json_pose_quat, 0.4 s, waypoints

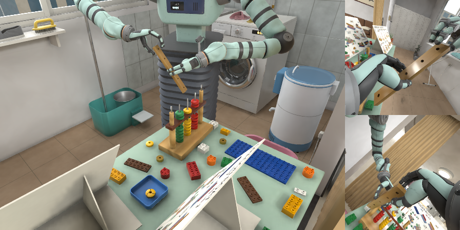R 384 -22 1026, 0 65 -76, 0 76 65, 42, tips 13 12 105, 20 66 105, 5 66 105. L 385 40 941, -4 -89 -45, -100 5 -1, 24, tips 13 -21 104, 20 -58 105, 6 -58 105. Base. Camera 1230 371 1320, -77 -31 -55, -35 94 -3
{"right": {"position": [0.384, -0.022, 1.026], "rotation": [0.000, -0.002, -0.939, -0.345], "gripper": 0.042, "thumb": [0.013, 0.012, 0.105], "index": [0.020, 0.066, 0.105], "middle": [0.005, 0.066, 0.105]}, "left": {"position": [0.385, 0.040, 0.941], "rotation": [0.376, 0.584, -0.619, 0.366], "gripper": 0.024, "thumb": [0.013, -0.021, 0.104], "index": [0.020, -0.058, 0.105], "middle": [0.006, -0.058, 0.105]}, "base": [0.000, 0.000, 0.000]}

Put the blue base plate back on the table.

{"right": {"position": [0.382, -0.044, 1.056], "gripper": 0.041, "index": [0.019, 0.066, 0.105]}, "left": {"position": [0.386, 0.040, 0.942], "gripper": 0.009, "thumb": [0.016, -0.050, 0.093], "index": [0.018, -0.043, 0.101], "middle": [0.005, -0.045, 0.100]}, "base": [0.000, 0.000, -0.001]}
